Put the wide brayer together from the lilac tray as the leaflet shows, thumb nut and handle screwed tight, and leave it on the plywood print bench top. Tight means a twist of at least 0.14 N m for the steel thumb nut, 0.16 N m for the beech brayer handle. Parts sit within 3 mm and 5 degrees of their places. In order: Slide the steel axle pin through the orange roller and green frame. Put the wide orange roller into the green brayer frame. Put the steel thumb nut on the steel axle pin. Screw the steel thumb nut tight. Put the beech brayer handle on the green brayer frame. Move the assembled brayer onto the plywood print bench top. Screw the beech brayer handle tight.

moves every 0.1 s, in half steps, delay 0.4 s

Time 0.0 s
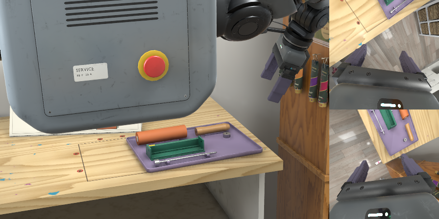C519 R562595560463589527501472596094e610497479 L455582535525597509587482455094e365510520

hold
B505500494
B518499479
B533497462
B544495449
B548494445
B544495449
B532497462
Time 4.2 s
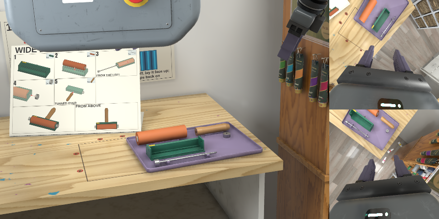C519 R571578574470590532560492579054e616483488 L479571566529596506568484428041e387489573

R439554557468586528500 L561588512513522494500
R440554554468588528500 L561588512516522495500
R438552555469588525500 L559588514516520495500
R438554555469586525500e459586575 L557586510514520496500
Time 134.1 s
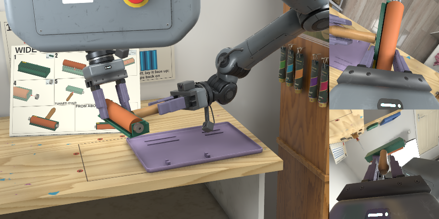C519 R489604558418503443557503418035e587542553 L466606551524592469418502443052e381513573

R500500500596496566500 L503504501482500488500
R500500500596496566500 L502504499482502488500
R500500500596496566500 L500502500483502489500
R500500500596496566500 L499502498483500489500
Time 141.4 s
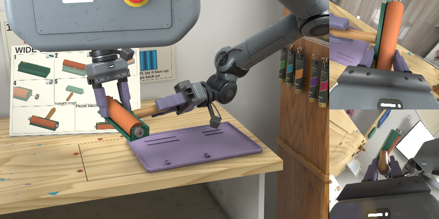C519 R489604557418503444550459424035e587545551 L466604551517596479418502443052e387510575

R500500500597496568500 L500502500485500488500
R500500500597496568500 L501502502485500488500
R500500500596496566500 L500502500485502491500
R500500500596496566500 L500502500485502491500
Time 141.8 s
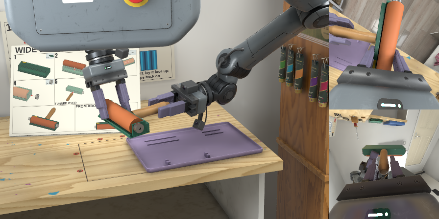C519 R489604557418503443552545427035e587541553 L466606551524592469418503443052e381513572

R501500502596496566500 L500502500485500488500
R500500500596496566500 L500502500485500488500
R500500500597496568500 L503502501486500490500
R500500500596496566500 L502502499485500491500
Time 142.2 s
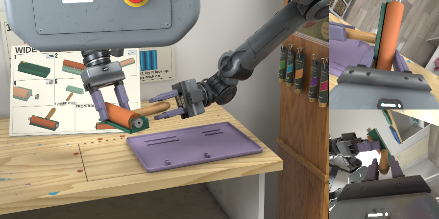C519 R489604557418503443514598486035e587537556 L466606551530586459418502443052e377516571

R500500500596496566500e486482519 L501502497485500491500
R498500501596496566500 L500504500486500490500
R501500502596496566500 L502504499485502488500
R500500500595496567500 L502502499485502488500
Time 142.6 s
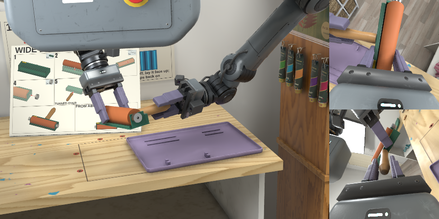C519 R489604557418504443466576555035e585533560 L466607551537578450418502443052e375519569

R500500500590496563483e489496509 L502502499486500490500
R500500500558498541500
R500500500525498517500 L500498500496500498500
hold
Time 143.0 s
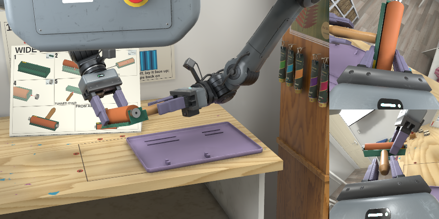C519 R489604557418504444443498582035e582530563 L467608551542569441417503444052e375523568

R500500500500500500500
R500500500
hold
R500500500500500500504
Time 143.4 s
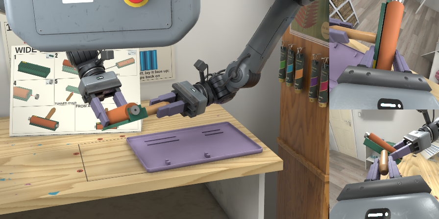C519 R489604558418504443446464576025e581529564 L467609550544566439418502443052e375524568

hold
R500500500
hold
hold
hold
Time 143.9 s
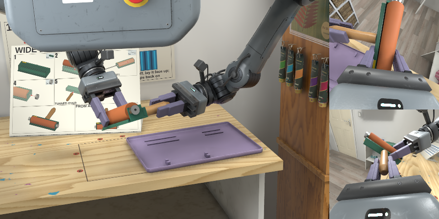C519 R489604557418504444446465576025e581529564 L467609550543566439417502444052e375524568

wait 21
R500500500460502472490 L498496501505500504500
R500500500418504444500e522514478 L498494501512500507500
R500500500404504434500 L498494501514500510500
R502500499403504432500 L498494501513500508500
R500500500404504434500 L498494504513500508500
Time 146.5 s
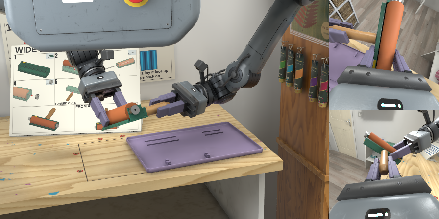C519 R489604557418504443444479580025e582530564 L467609550543568440418502443052e375523568

R500500500404504434500 L498494504514500510500e503476505
R502500499403504432500 L498494501514498510500
R499498498403504432500 L498494501513498508500
R499500498404504434500 L497494502513498508500
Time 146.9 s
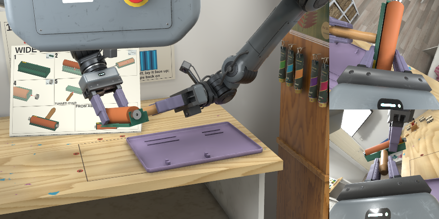C519 R489604558418503443458563565025e585533559 L466608551538577448417502444052e375520569

R500500500404504434500 L498494504514498510500
R502500499404504434500 L499494503512498511500
R502500499403504432500 L499494503512498511500
R499500498403504432500 L497494502512498511500
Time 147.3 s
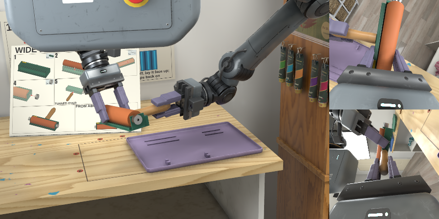C519 R489604557418504443504600501025e587537556 L466607551532585458418503443052e376516570

R499500498404504434500 L497494502513498513500
R499500498405504433500 L498494501513498513500
R500498500403502432500 L498494501512498511500
R500498500404502434500 L498494501512498511500
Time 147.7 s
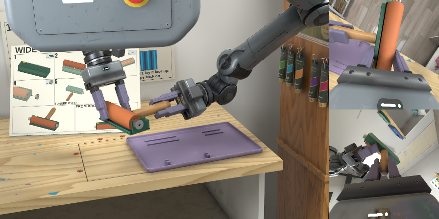C519 R489604557417503444546561436025e587542553 L466606551526591467418503444052e380513572

R499500498404502434500 L498496501514498510500
R501500497404504434500 L500496500512500511500
R499500498404504434500 L498494501513500513500
R499498498402504435500e491518494 L500494500513498513500
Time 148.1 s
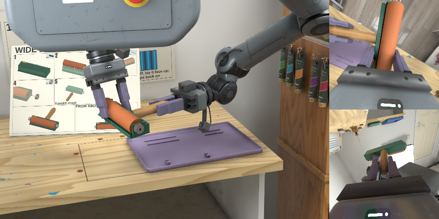C519 R489604558417504444554476419025e587547550 L466604551519596478418503443052e385510574

R497498499402504435500 L499494498514498510500
R500498500404504434500e492516496 L500496500514498510500
R500500500403504432500 L500496500514498510500
R500500500401504434500 L500494500515500512500
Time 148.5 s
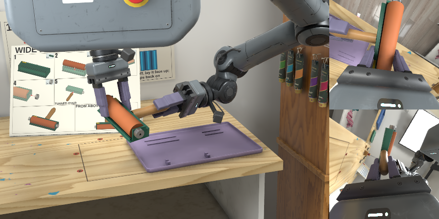C519 R489604557417504444521409463025e585552547 L466603551511599489418503443052e393507576

R499500498406504437500e495510496 L499494498515500512500
R500500500442502459500
R501500502478502485500 L501496502
hold
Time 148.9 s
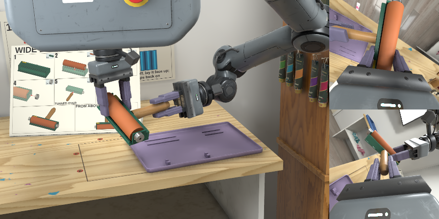C519 R489604557418504443473410534026e583556545 L466603551504600499418503443052e401504578

R500500500499500498500
hold
R501500502499500498500
R500500500
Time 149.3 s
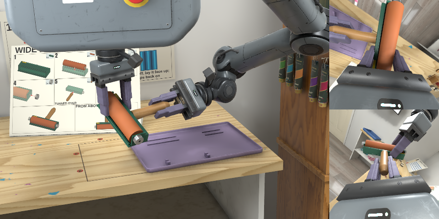C519 R489604557417503444459427555025e583557545 L466602551501600502418503443052e405503578

hold
hold
hold
hold
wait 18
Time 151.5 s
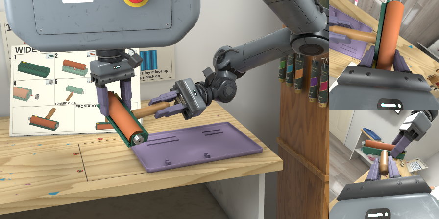C519 R489604557418504444459427555025e583556545 L466602551502600503418503443052e405503578

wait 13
R500500500496500498510
R500500500500500500500
R500500500535498525500 L500502500488500493500
R500500500575496551500 L501504502478500485500
R498500501595496564500 L498506504473500482500
R500500500597496568500e513472513 L497506502472500480500
R503500501596496566500 L500506500472500480500
R501500502596496566500 L501506502472502480500
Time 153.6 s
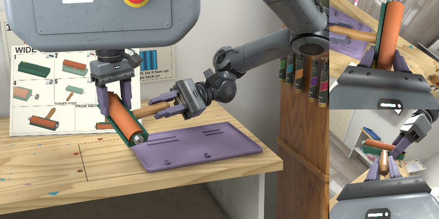C519 R489604557418503443469414540035e584555546 L466603551505600497418502443052e398505577

R500500500596496566500 L501506502473502482500
R500500500596496566500 L500506500473500482500
R500500500596496566500 L502506499472500480500
R500500500591496562484 L500506500473500482500
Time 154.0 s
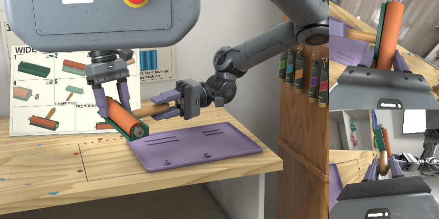C519 R489604557418504443517407469035e586549549 L466605551519595477418502443052e383511574

R500500500560498540500 L500502500485500488500
R501500502524500515500
R500500500505500504500
R500500500
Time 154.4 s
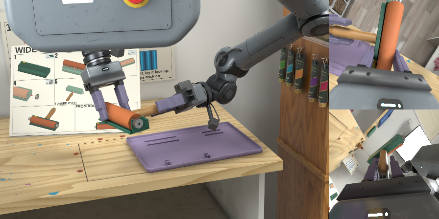C519 R489604557418503443553468421035e587545551 L466607551532585458418502443052e376517570

hold
R500500500500500500500
hold
hold
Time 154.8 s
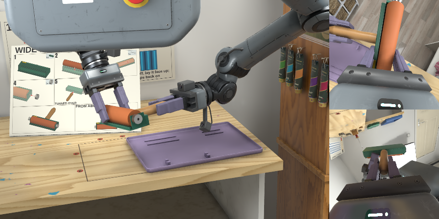C519 R489604557417504444556491418025e587544551 L466607551534582455418503443052e376518570

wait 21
R500500500460502472490 L499496503510500508500
R500500500418502444500 L499492503523498516500e520468513
R502500499401504434500 L498488501528498520500
R500500500401504434500e495518489 L497488502527498518500
R501500497401504434500 L498490501527498518500
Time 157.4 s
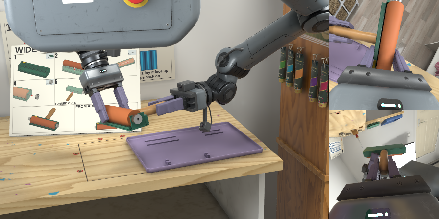C519 R488604557417504444554477419026e587545551 L466607551532584457418503443052e376517570

R500500500402504431500 L499490503528498520500
R500500500402504431500 L501490502528498520500
R500500500400504432500 L500490500528498520500
R499498498400506432500 L499490498528500520500
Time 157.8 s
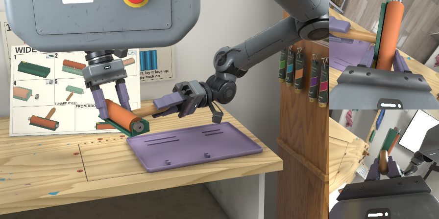C519 R488604557418503443522410463026e586550549 L466605551520595476418503443052e384510574

R500500500408504436500 L501490497524500518500
R500500500440502460500 L501494497515500512500
hold
hold
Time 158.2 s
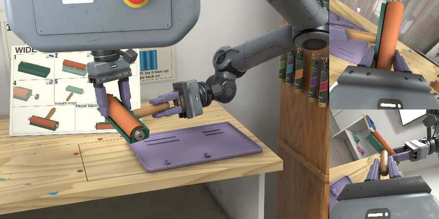C519 R488604557417504444473410534026e584555545 L466603551506600496418503443052e399505577

L500498500
hold
hold
hold
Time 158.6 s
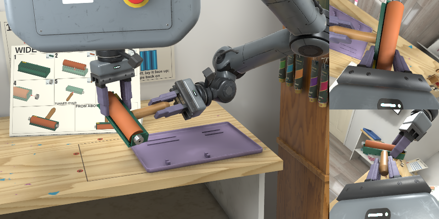C519 R488604557418503443459428555025e583557545 L466602551501600503418503443052e405503578

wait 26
R500500500499500498512
hold
hold
hold
hold
R509500506e506486508
R519500514e508474516
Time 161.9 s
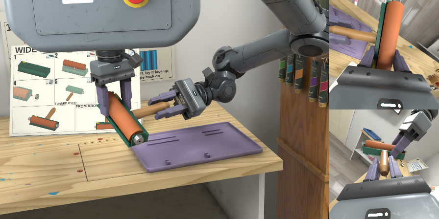C519 R488604557418504443459428555037e583557545 L466602551501600503418503443052e406503578

R537496526e508466523
R553496537502500503500e504456531
R559492542513500508500e505448537 L495504503499496498500
R554486538527500518500 L486514512497494495500
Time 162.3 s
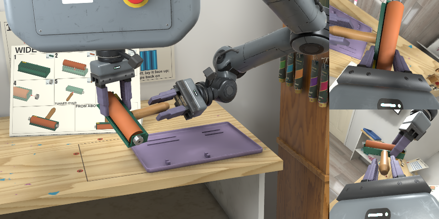C519 R490604558418504443458428556037e584554547 L466602551501600503418502443052e406503578

R540486528532498522500 L473528520493488490500
R525488517529498519500 L457544529491482487500
R511490509518498512500 L446556534487480484500
R504496502 L443560537486478483500
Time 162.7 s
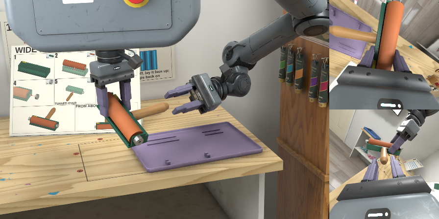C519 R503602567417503444464420548037e585544554 L465604552502600502419503441052e403504578

R500500500501500502500 L443560540486478483500
L443560537485478484500
L444560539485478484500
L443558540483478485500
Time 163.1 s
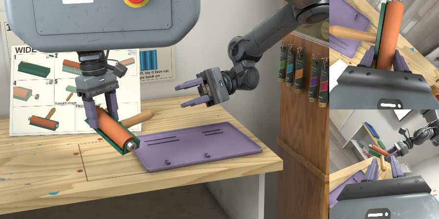C519 R506600569418503443472411536037e585540556 L454616559514599495430506429052e380514572

L444556539483478485500
L448556537484480487500
L458550528486484490500
L473540520491490494500
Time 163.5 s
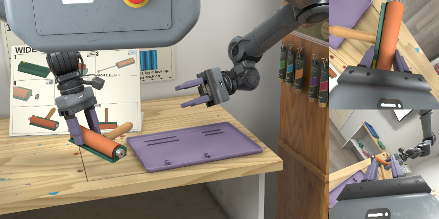C519 R506600569417503444472411535037e585540556 L442630568526595486443504418052e364521562

L486530512495494496500e504510499
L495522503
L500514500
L501510502
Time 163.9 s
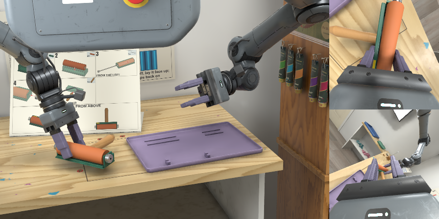C519 R506600569417503444472411535037e585540556 L432641574536591480454499411052e360528558

L500504500
L500500500
hold
hold
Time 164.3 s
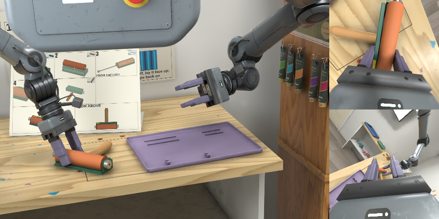C519 R506600569417503444472411536037e585540556 L432646575536591480455498411052e362529558

hold
hold
hold
hold
hold
hold
L500500500500500500516
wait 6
L498494501
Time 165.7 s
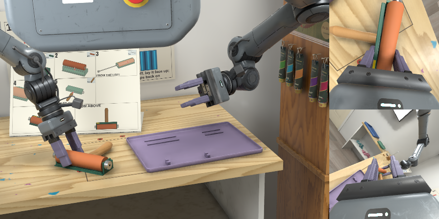C519 R506600569417503444472411535037e585540556 L432646575537591480455499411059e362530558

L494484502
L487470506
L482456509
L480444513
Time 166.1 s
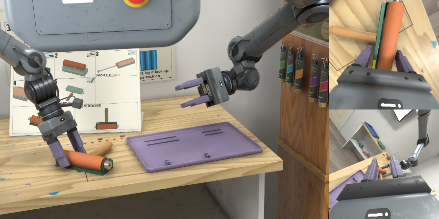C519 R506600569417503444472411535037e585540556 L432646575537591480455499411068e362529558

L481436510
L482428509
L484426508
L488438508
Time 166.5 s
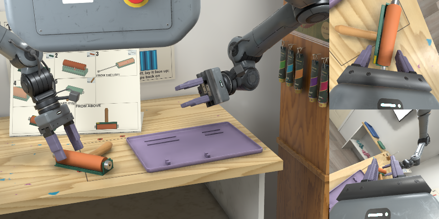C519 R506600569417503444472411535037e585540556 L429638576537591480455499411068e357523557

L492456506
L497476502
L498490501
hold
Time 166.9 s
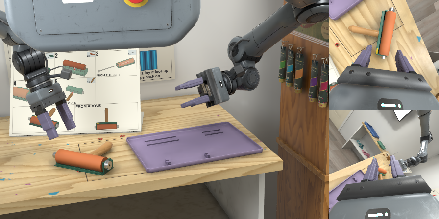C519 R506600569417503444472411535037e585540556 L425622578537591481455499411068e351514553

hold
hold
hold
hold
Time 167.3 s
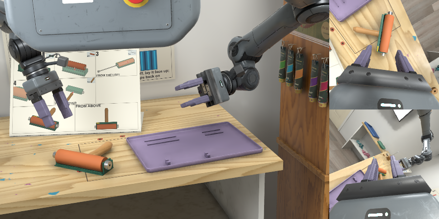C519 R506600569417503444472411536037e585540556 L424618579537591480455499411068e351513553

hold
hold
hold
hold
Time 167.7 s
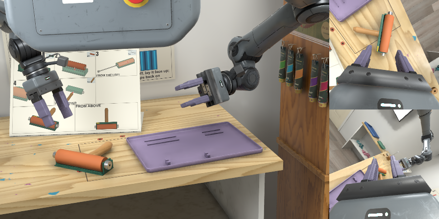C519 R506600569417503444472411535037e585540556 L424618579537591480455499411068e351513553

hold
hold
hold
hold
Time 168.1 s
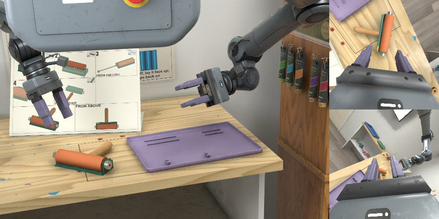C519 R506600569417503444472411535037e585540556 L424618579537591480455499411068e351513553

done
